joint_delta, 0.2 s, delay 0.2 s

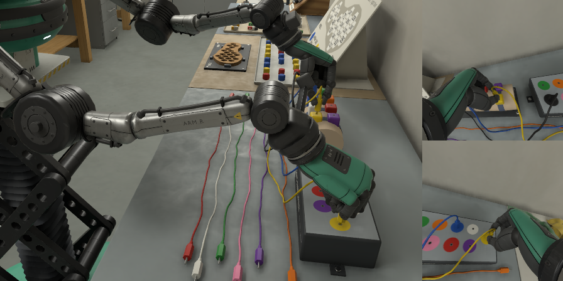R joints 46 12 -3 62 14 -62 20, 695 -274 97, 13 24 -96, 95 -31 5, 0, tips 14 37 123, 17 58 125, 6 45 63, -10 43 56, -22 42 51. L joints 55 7 -38 67 14 -70 57, 677 49 141, 12 -27 -96, -95 -31 -3, 0, tips 18 -37 124, 16 -58 125, 7 -45 63, -10 -43 56, -22 -42 51. Torso joints 309. Base. Camera 555 -814 508, -12 86 -49, 99 14 1

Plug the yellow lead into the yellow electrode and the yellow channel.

R500499500486500511497500t507534482i507464478m500500500r500500500l500500500 L496498498490497510501500t503464481i508536479m500500500r500499500l500500500 B500500500
